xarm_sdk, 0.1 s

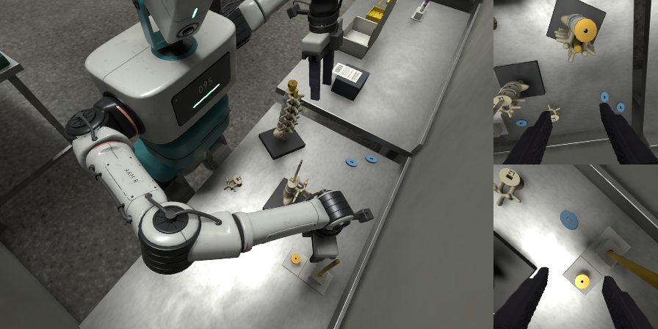R 556 -74 149, 8 5 -100, 56 -83 0, 73. L 353 251 361, 27 0 -96, -1 100 -1, 65. Base. Camera 495 -337 873, -28 43 -86, 82 58 2
right.set_servo_cartesian([556.4, -74.4, 148.5, 180.0, -5.5, 33.8])
right.set_gripper_position(487)
left.set_servo_cartesian([352.8, 251.0, 361.1, -179.5, 15.6, -179.2])
left.set_gripper_position(434)
base.move(0.0, 0.0, 0.0)

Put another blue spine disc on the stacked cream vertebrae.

right.set_servo_cartesian([581.2, -40.2, 109.4, 179.8, -10.1, 16.3])
left.set_servo_cartesian([346.5, 297.9, 367.2, -179.8, 12.9, -179.2])
base.move(-0.1, 0.0, 0.0)
